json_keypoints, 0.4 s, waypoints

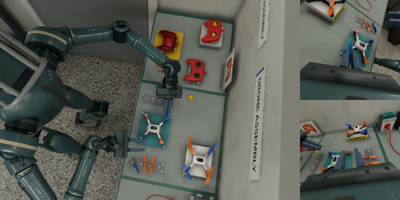R 504 -112 132, 90 17 -41, 18 -98 -2, 27. L 585 74 95, 5 -70 -71, -96 -23 16, 8. Base. Camera 576 -263 1253, -6 31 -95, 98 18 -1
{"right": {"points": [396.1, -132.5, 180.6, 499.6, -88.9, 132.4, 507.9, -134.8, 131.3]}, "left": {"points": [579.3, 158.0, 181.2, 571.6, 70.9, 97.7, 598.6, 77.5, 93.1]}, "base": [0.0, 0.0, 0.000]}

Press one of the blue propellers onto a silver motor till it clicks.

{"right": {"points": [424.1, -148.9, 186.0, 510.9, -107.9, 110.2, 520.1, -153.7, 110.4]}, "left": {"points": [580.6, 168.5, 158.7, 589.0, 83.9, 73.4, 608.5, 88.4, 73.2]}, "base": [0.1, -0.1, 0.000]}
